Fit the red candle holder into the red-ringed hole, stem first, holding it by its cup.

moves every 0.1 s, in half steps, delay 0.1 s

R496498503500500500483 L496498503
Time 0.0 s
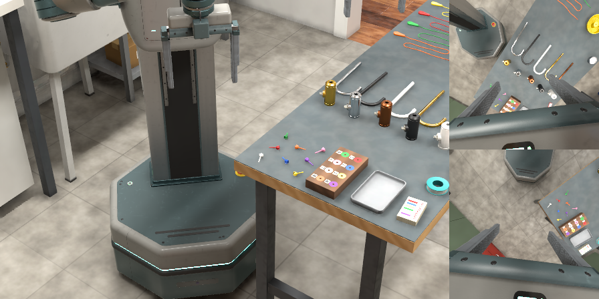C537 R478722595500600500599500512128e400678620 L584722673500600500599500511128e604664755

R511506510500510500500e509492504
R529516523498526499473e520478510
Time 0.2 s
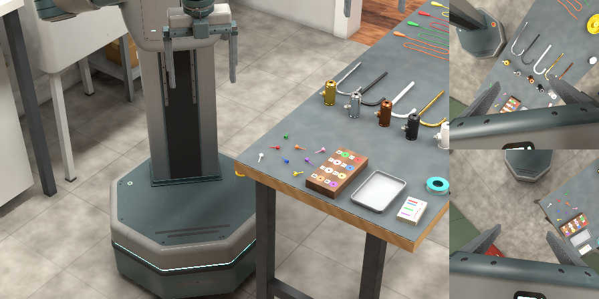C537 R478722595500600500599500511111e400678620 L584722673500600500599500511128e604664755

R554532540498548499500e537478512 L499498502
R573546555497566501483
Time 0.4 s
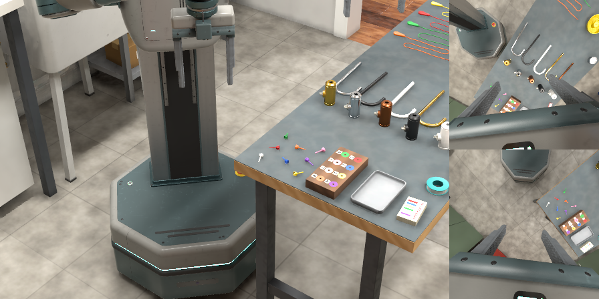C537 R481724597500600500600500503094e401677621 L584722673500600500599500511128e604664755

R586556561497578501500
R590564565497584501483
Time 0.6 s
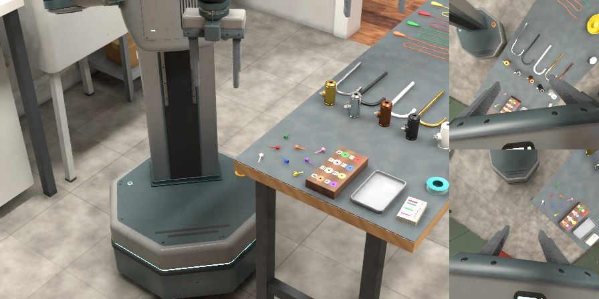C537 R488728602499600499599501483077e405675622 L585722673500600500599500512128e604664755

R587570564498586499500
R585574563496586498483
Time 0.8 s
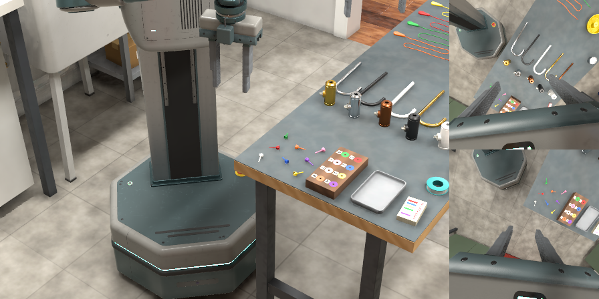C537 R496733607498600499591501459060e412675622 L585722673500600500599500511128e604664755

R579580560498586499500
R579584557497584501483e582518519
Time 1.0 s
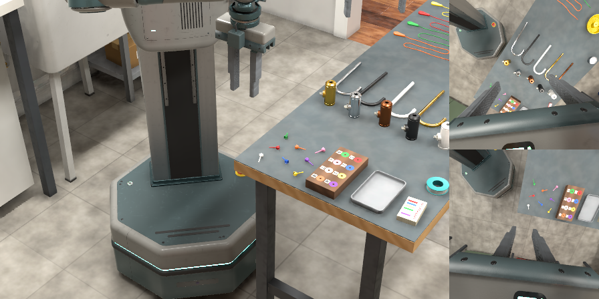C537 R503740612498600498578501437043e418676623 L585722673500600500599500511128e604664755

R571592554497586501500e582522519
R567598549497586501495e580530518
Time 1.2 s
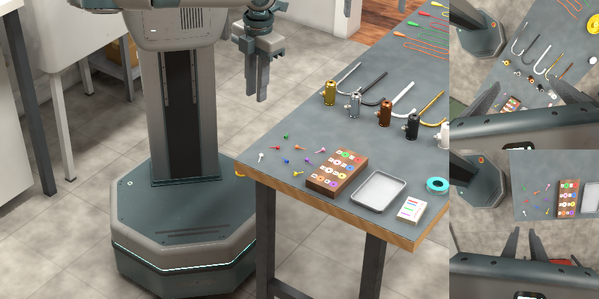C537 R510747617497600498560501420026e425678625 L585722673500600500599500511128e604664755

R560604546498586499500e573538514
R551610541498584499500
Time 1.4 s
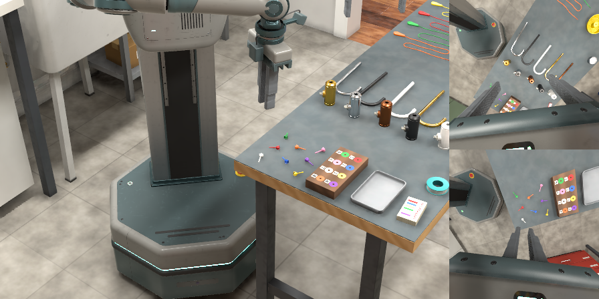C537 R516756621495600499538500407021e432680626 L585722673500600500599500511128e604664755

R541614534500584500500
R531620527499584502500
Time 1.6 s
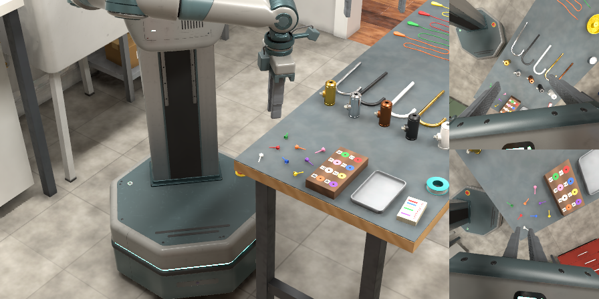C537 R520766624495600499514500401021e438683628 L585722673500600500599500511128e604664755

R521612520499578502500
R512596513499566502500
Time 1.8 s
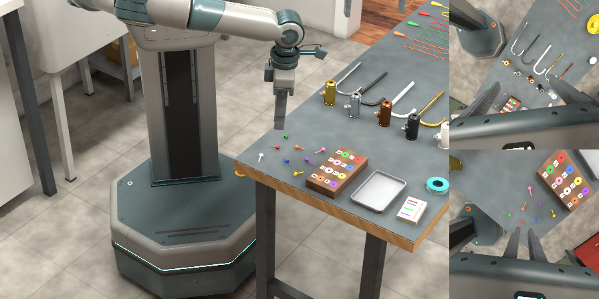C537 R523776626494600501489500401021e443688628 L585722673500600500599500511128e604664755

R503564508500544500500
R498532504498524499500
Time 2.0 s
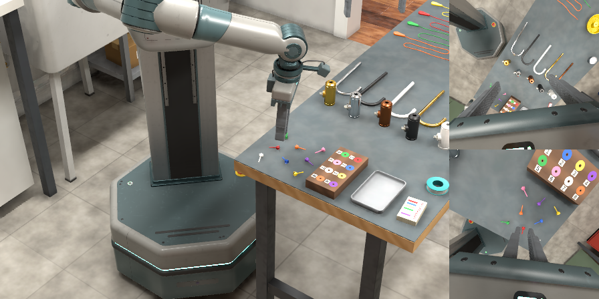C537 R524784627493600502470500404021e446692629 L585722673500600500599500511128e604664755

hold
R499500502
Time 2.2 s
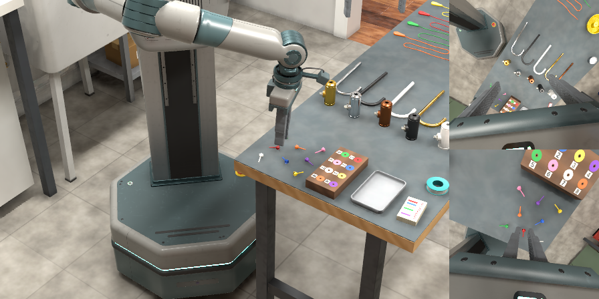C537 R524787627494600502464500407021e447694628 L585722673500600500599500511128e604664755

hold
hold
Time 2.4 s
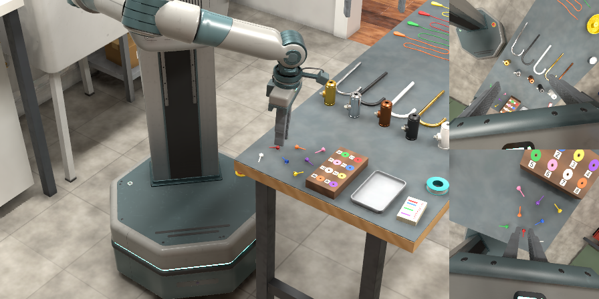C537 R524787627494600502464499407021e447694628 L585722673500600500599500511128e604664755

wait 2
R496496503
hold
R496496503
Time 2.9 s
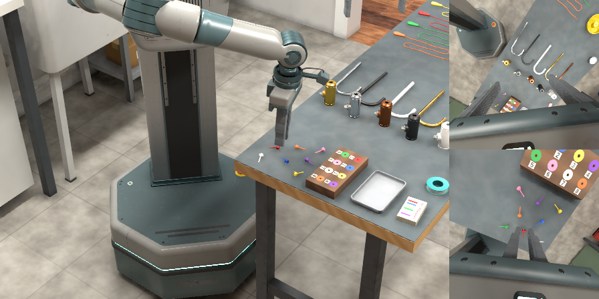C537 R524787627494600502464499407021e447694628 L585722673500600500599500511128e604664755

R496496503
hold
hold
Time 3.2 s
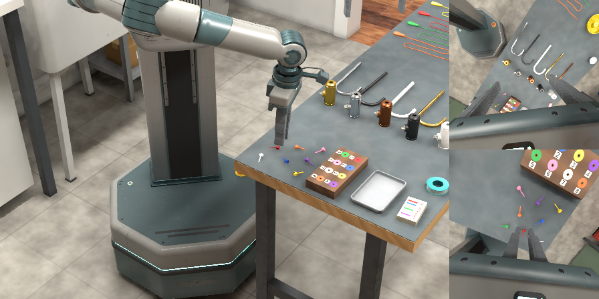C537 R524787627494600502464499407021e447694628 L585722673500600500599500511128e604664755

hold
R498518499
R498536499
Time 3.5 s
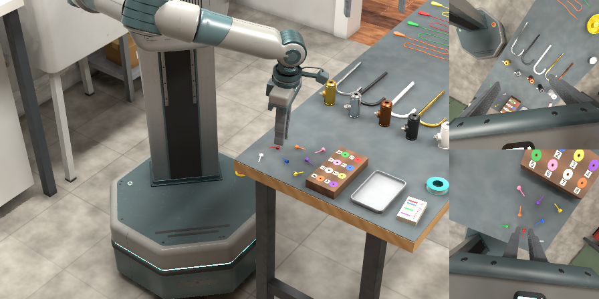C537 R524787627494600502464499407021e447694628 L585722673500600500599500511128e604664755

R498542499
R500532500
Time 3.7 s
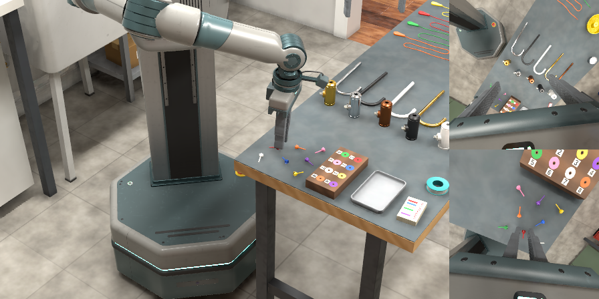C537 R524790627494600502464500407021e447695628 L585722673500600500599500511128e604664755

R499516502501498498500
R499506502
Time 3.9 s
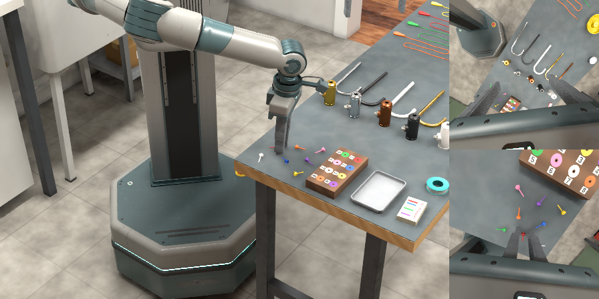C537 R524793627494600502464500407021e447698628 L585722672500600500599500511128e604664755

R497500501
hold
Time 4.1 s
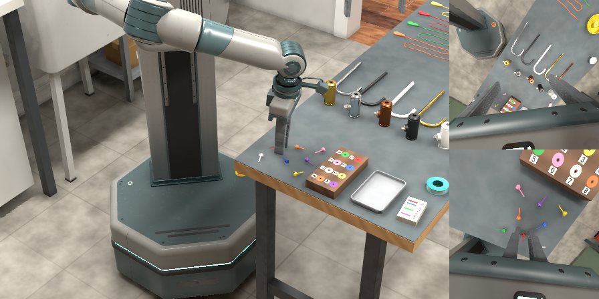C537 R524794627494600502465500406021e447698628 L585722673500600500599500511128e604664755

hold
R497498501500500500497
hold
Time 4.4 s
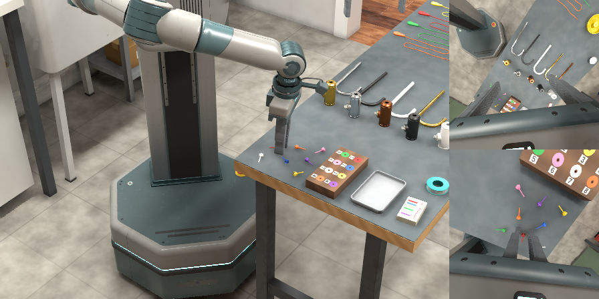C537 R524794627494600502465500406021e447698628 L585722673500600500599500511128e604664755

R497498501500500500497
hold
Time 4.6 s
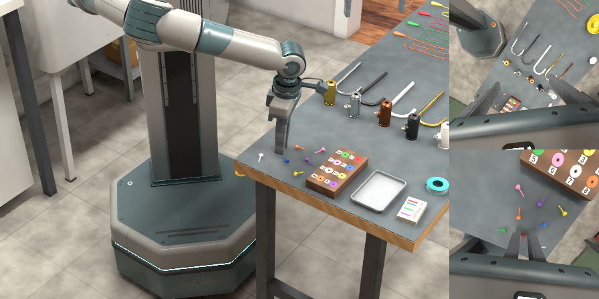C537 R524794627494600502465500406018e447698628 L585722673500600500599500511128e604664755

R499498502500502500497
hold
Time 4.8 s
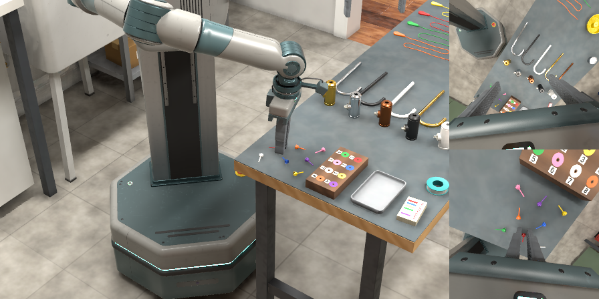C537 R524794627494600502465500406014e447699628 L585722673500600500599500511128e604664755

R499498502500500500497
hold
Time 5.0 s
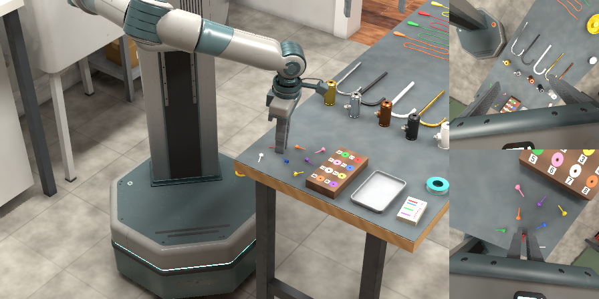C537 R524794627494600503464500407012e447699628 L585722673500600500599500511128e604664755

R497492501
R496480503
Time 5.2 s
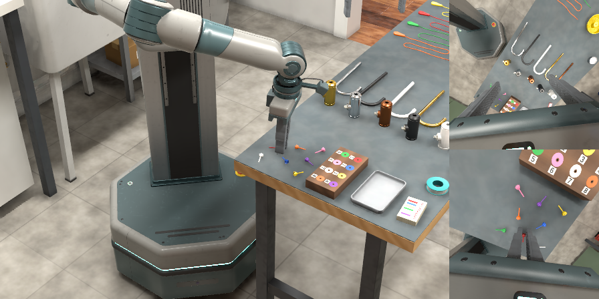C537 R524794627494600503465500406011e447699628 L585722673500600500599500511128e604664755

R497466501
R499454502
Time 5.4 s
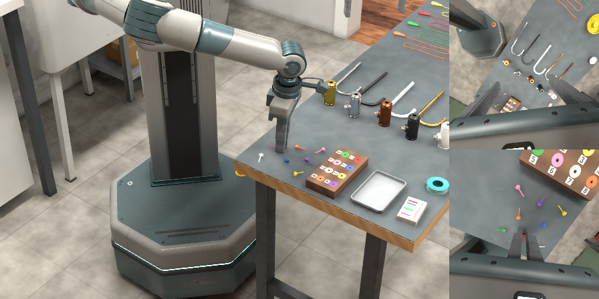C537 R524793627494600503465500406011e447698628 L585722673500600500599500511128e604664755

R499458502
hold
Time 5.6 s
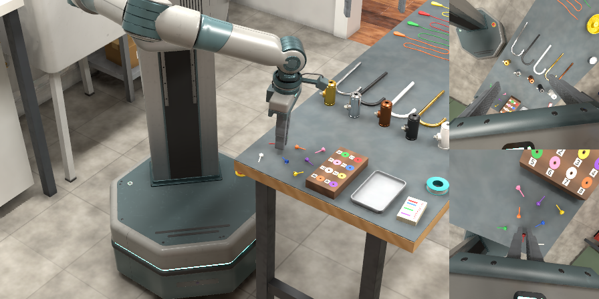C537 R524789627494600503465500406011e447696628 L585722673500600500599500511128e604664755

hold
hold
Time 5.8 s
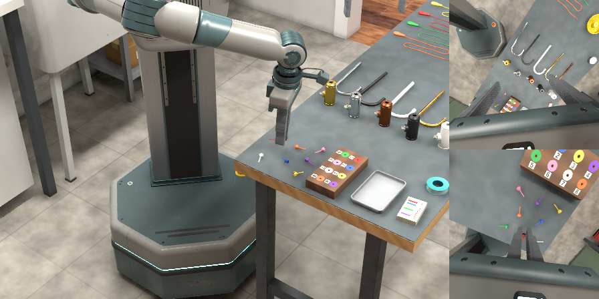C537 R524787627494600502465500406011e446694628 L585722673500600500599500511128e604664755

hold
R511488496497498487500
R527480491493498474500
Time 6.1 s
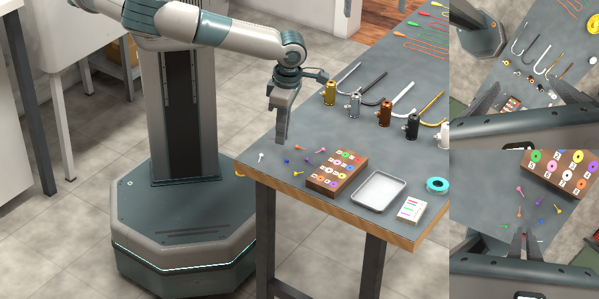C537 R524786627494600503465500406011e446694628 L585722673500600500599500511128e604664755

R540474482492496462500e457482483
R546474480490496457500
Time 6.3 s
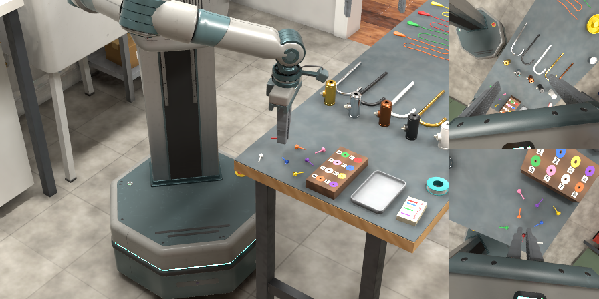C537 R526785626500600501466501406011e444693627 L585722673500600500599500511128e604664755

R551476479491494455500
R553476480491494455500
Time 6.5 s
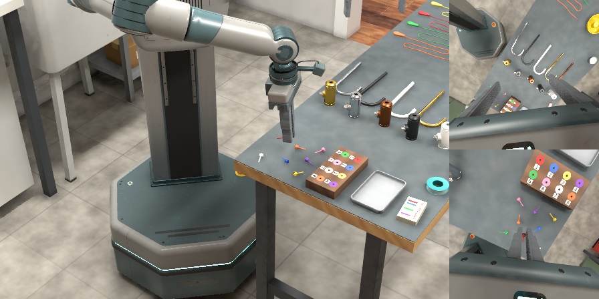C537 R530783624512599498467502406011e440691626 L584722673500600500599500511128e604664755

R554478478491494455500
R554480478491494455500
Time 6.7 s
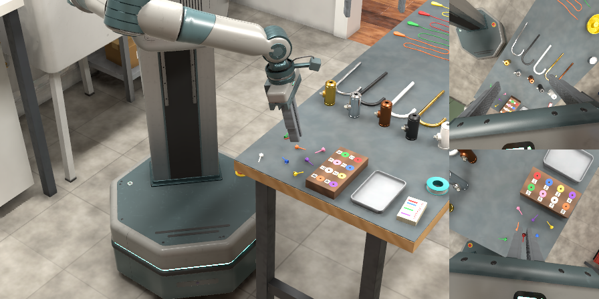C537 R535781622524597496469504405011e437691624 L585722673500600500599500511128e604664755

R554482478491494455500
R554484478491494455500
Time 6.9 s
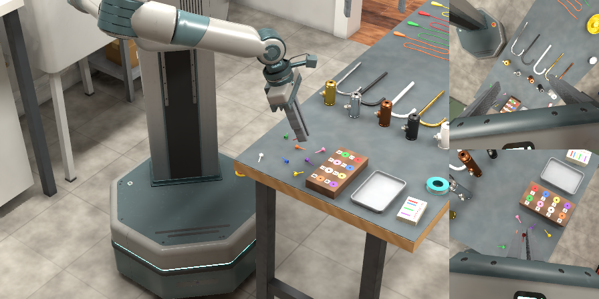C537 R539780620537593494471505404011e433692622 L585722673500600500599500511128e604664755

R553484480491494455500
R553484480491494455500
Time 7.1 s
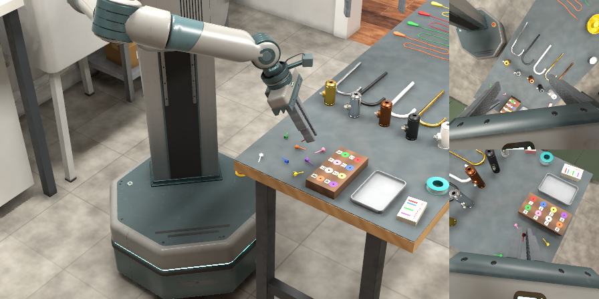C537 R544779618548587492473506404011e430694621 L585722673500600500599500511128e604664755

R553486480491494455500
R553486480492494453500
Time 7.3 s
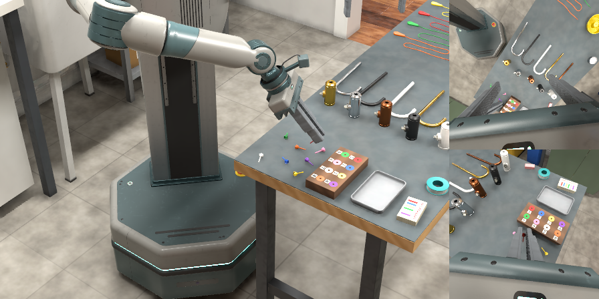C537 R549778616559580491476507403011e428697619 L585722673500600500599500511128e604664755

R550488480492494453500
R550488480490494453500
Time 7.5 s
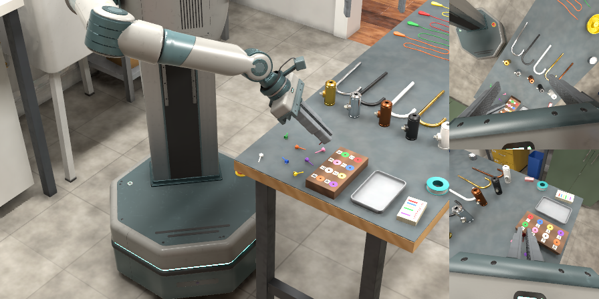C537 R554777614569572490479507403011e426702618 L585722673500600500599500511128e604664755

R550490480489494454500e479622487 Le502502496
R548492480489494454500e485638495
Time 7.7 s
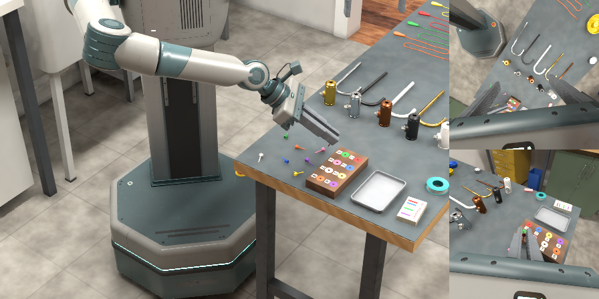C537 R558776613578562490482508402011e424710616 L585722673500600500599500511128e604664755

R548494480491494455500
R545498482491496455500
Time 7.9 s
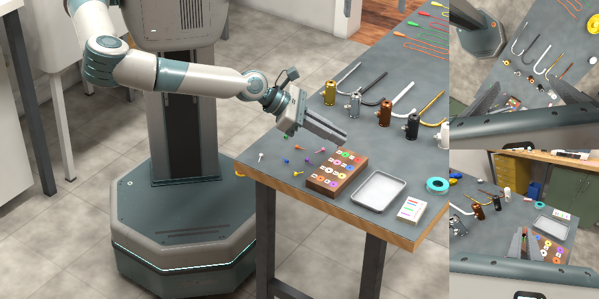C537 R563775611586551490484507401011e422720615 L585722673500600500599500511128e604664755

R540500482492496458500
R530506486492496462500
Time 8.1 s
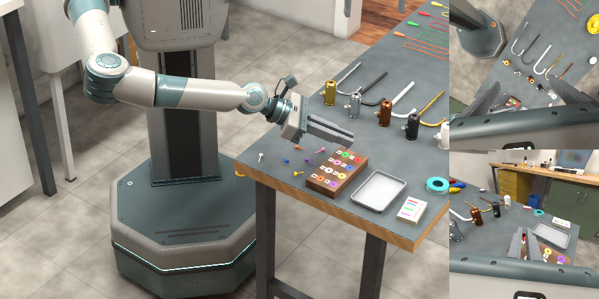C537 R567775609592539491487506401011e421732616 L585722673500600500599500511128e604664755

R519510489495498475500
R508516497
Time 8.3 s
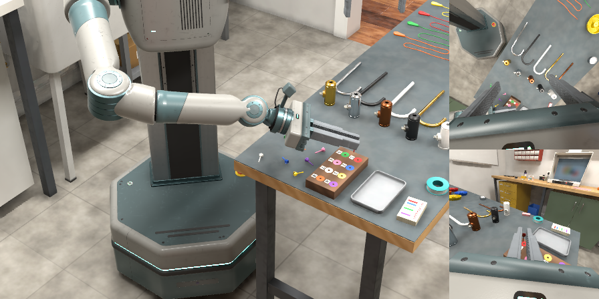C537 R570775607595528491489506401011e421744618 L585722673500600500599500511128e604664755

hold
R498506504
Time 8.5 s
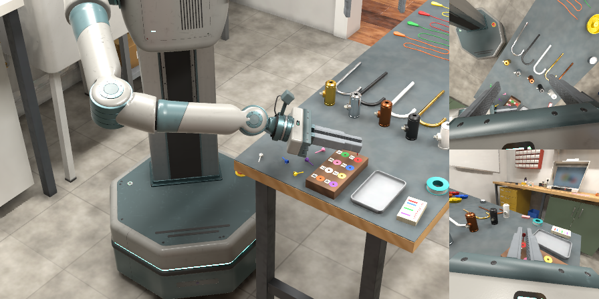C537 R571777607597524491490505401011e421750620 L585722673500600500599500511128e604664755

hold
hold
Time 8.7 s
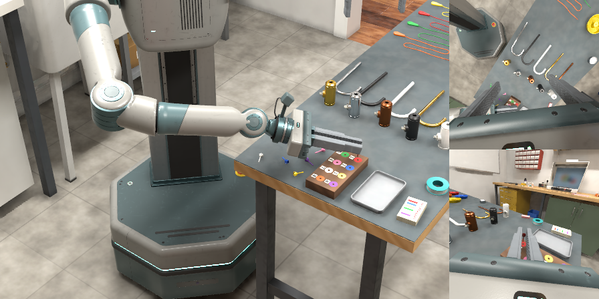C537 R571778607597523491490505401011e422751620 L585722673500600500599500511128e604664755

hold
R498502499
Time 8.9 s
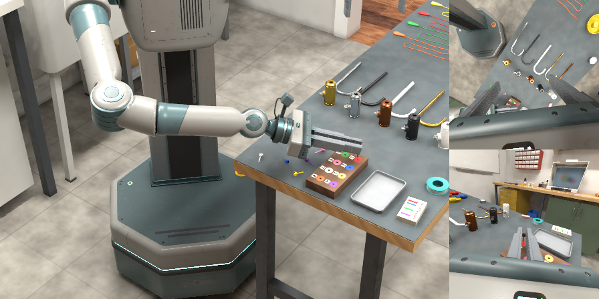C537 R571778607597523491490505401011e421751620 L585722673500600500599500511128e604664755

R498508499e505516507
R500510500e504518509
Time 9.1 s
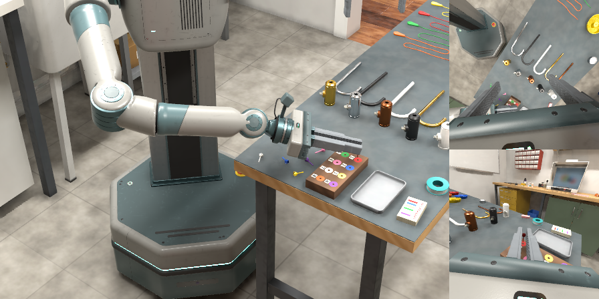C537 R571778607597523491489505401011e421751620 L585722673500600500599500511128e604664755

R499508502e504520509
R499504502e504508504
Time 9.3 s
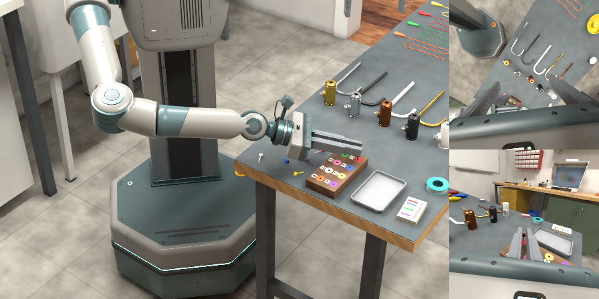C537 R571780607597523491490505401011e422753621 L585722673500600500599500511128e604664755

R497504501e504504502
Re502500501
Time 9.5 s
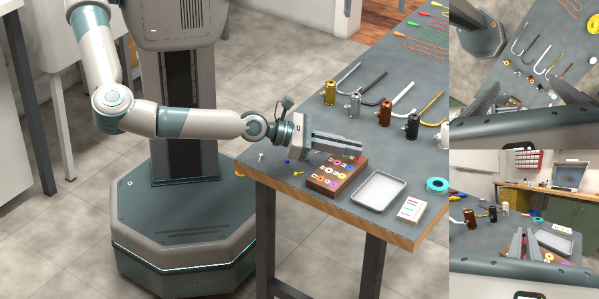C537 R571780607597523491490505401011e422755622 L585722673500600500599500511128e604664755

hold
hold
